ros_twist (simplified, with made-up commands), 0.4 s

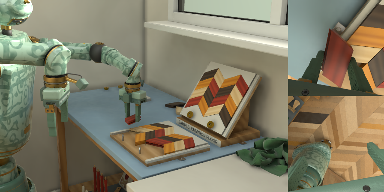R 417 -382 215, 0 0 -100, 0 -100 0, 110. L 583 94 71, 0 0 -100, 85 -53 0, 43. Base. Camera 760 -1437 628, -8 95 -29, 100 8 0

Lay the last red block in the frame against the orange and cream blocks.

right_twist: {linear: {x: 0.000, y: 0.000, z: 0.000}, angular: {x: 0.00, y: 0.00, z: 0.00}}
right_gripper: {position: 0.110}
left_twist: {linear: {x: -0.025, y: -0.071, z: -0.007}, angular: {x: 0.00, y: 0.00, z: -1.27}}
left_gripper: {position: 0.030}
cmd_vel: {linear: {x: 0.000, y: 0.000}, angular: {z: 0.000}}
